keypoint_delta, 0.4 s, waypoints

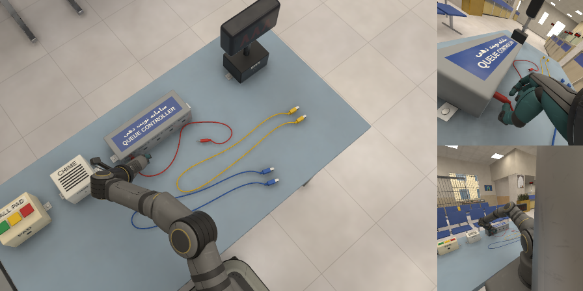R -258 1151 362, -16 96 23, 83 0 56, 10, tips 14 23 90, 14 56 92, 5 37 61. Base. Camera 1183, 0 94 35, 100 0 0

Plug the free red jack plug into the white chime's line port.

R511451487496501496504501502t500500500i501501500m500500500 B500500500
